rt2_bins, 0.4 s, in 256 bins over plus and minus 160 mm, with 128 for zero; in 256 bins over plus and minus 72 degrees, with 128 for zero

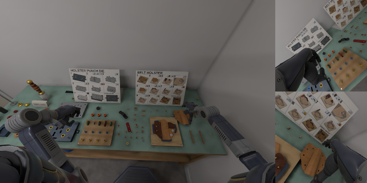R 519 -338 84, 0 0 -100, 100 5 -1, 96, tips 15 -29 113, 21 113 120, 3 113 120, -14 116 115, -32 111 98. L 364 368 229, 0 0 -100, -98 19 0, 11, tips 17 -29 106, 17 -65 108, 6 -44 74, -10 -40 66, -22 -39 59. Base. Head 3 48. Camera 112 3 768, 67 4 -74, 5 -100 0

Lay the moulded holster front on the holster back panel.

0 133 121 129 128 128 129 0 128 128 128 128 131 126 128 130 127 129 128 127 130 130 126 128 128 128 128 128 128 226 128 128 128 128 128 128 128 128 128 128 128 128 128 128 128 128 128 128 128 128
